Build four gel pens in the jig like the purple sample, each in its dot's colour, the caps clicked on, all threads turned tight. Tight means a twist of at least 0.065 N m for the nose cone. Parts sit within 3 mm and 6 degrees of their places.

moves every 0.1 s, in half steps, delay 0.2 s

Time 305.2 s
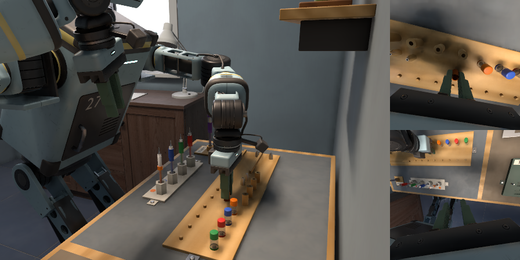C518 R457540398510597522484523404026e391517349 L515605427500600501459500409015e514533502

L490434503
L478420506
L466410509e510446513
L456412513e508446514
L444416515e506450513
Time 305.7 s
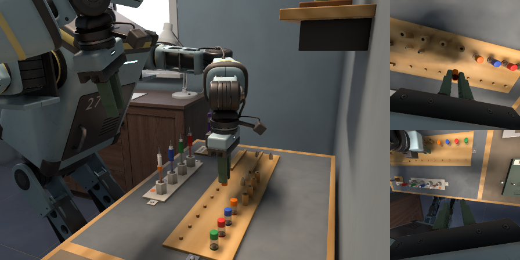C518 R457540398509597522484523404026e391517349 L513592428500600500459500409015e516527504

L434426519e501454506
L430432519
L424440521
L417448525
L412462525
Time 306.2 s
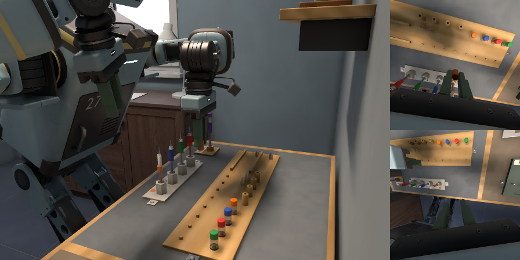C518 R457540398509597522484523404026e391517349 L497570433500600500459501409015e517513507

L417486522e489484486
L430512519e492496486
L452540513e497514490
L476554507e500528493
L492550502e502528496
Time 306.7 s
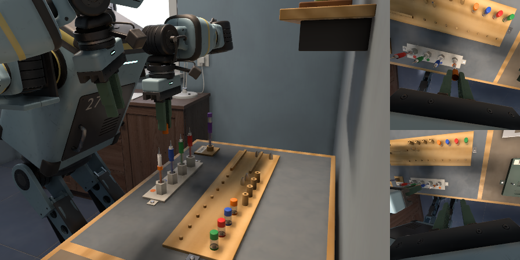C518 R456540398509597522484523404026e391518349 L475563439501600501459501409015e515508505

L498542501e500520496
L499520498
L499504498
hold
hold
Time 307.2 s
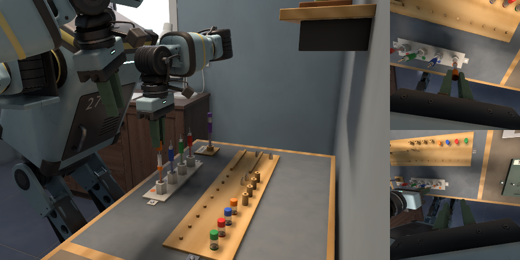C518 R457539398510597522484523404026e391517349 L472574440500600501459501409015e515513503

L500500500
L500506500
L500510500
L500510500
L500510500
L500512500
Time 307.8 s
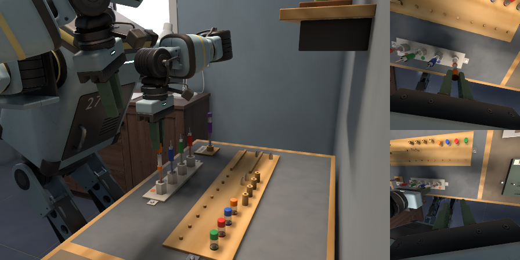C518 R457540398510597522484523404026e391517349 L471576440500600501459501409015e515514503

L500512500
L500510500
L500510500
L500512500
L500512500
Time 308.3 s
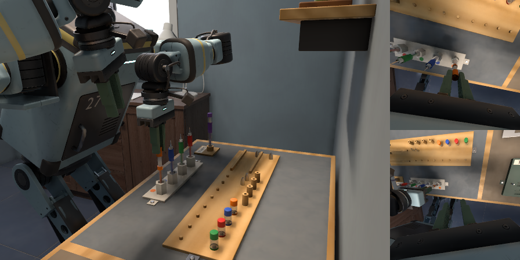C518 R457540398510597522484523404026e391517349 L472579440500600501459501409015e515516503

L500512500
L500512500
L500510500
L500510500
L500510500
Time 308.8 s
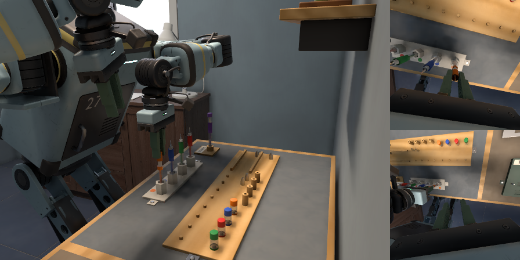C518 R457540398510597522484523404026e391517349 L471582440500600501459501409015e515517503

L500512500
L500512500
L500510500
L500506500
hold
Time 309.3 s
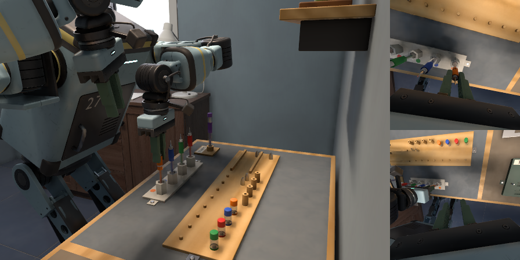C518 R457540398510597522484523404026e391517349 L471585440500600501459501409015e515519503

hold
L501502502500500500511
hold
L500500500
hold
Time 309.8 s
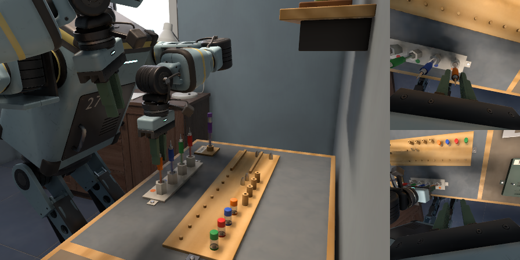C518 R457540398510597522484523404026e391517349 L472586440500600501459501409026e515520503

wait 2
L500478500
L502456499
L503442501
L506440506e506464513
L528450523e515468533
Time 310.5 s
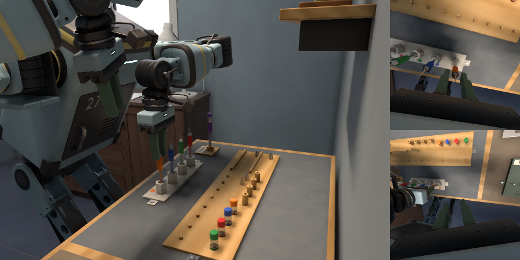C518 R457540398510597522484523404026e391517349 L472581440500600501459501409026e515517503

L551468541e528482553
L571484555e537492576
L582496565e538498589
L585498566
L584508568
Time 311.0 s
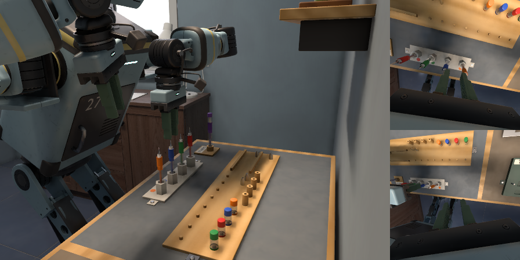C518 R456540398509597522484523404026e391518349 L482570448500600501459501409026e521511515

L586510567
L586516567
L582518565
L582522565e503510582
L582526565e498508578
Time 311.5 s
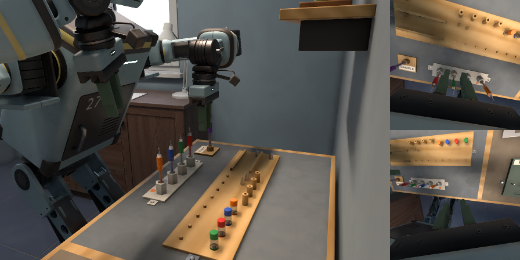C518 R457540398510597522484523404026e391517349 L505572467500600500459500409026e527514541

L582528565
L582532565
L578540563
L577546561
L572552557
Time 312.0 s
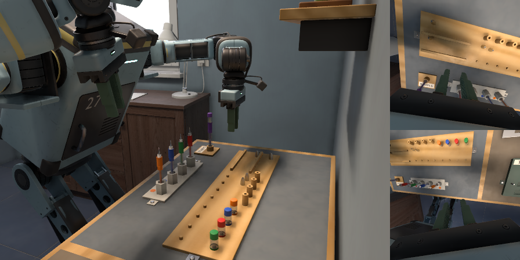C518 R457540398510597522484523404026e391517349 L528579485499600500459500409026e527518562

L562560549e493522530
L549566538e494524518
L532558525e496522509
L513542511
L502526503
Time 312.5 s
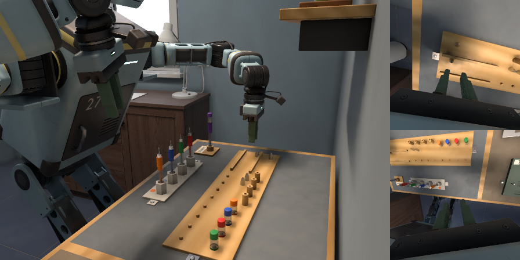C518 R457540398509597522484523404026e391517349 L546595499499600501459500409026e525525572

hold
hold
hold
hold
L500510500
L500522500
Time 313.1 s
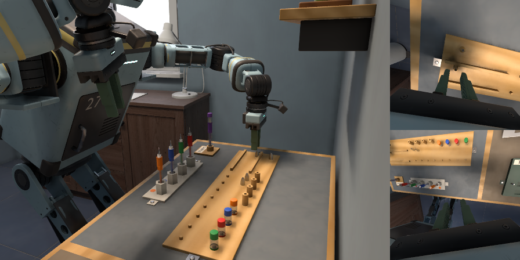C518 R457540398510597522484523404026e391517349 L548601501499600500459500409026e524528572

L500528500
L500526500
L500522500
L500516500
hold
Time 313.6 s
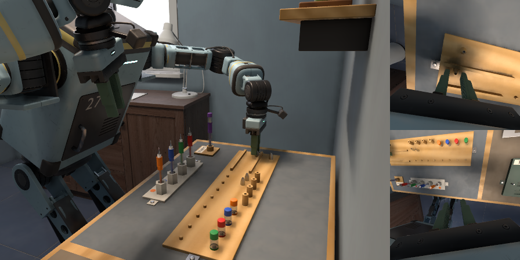C518 R457540398509597522484523404026e391517349 L548606501499600500459500409026e524530571

hold
L500500500500500500474
hold
hold
hold
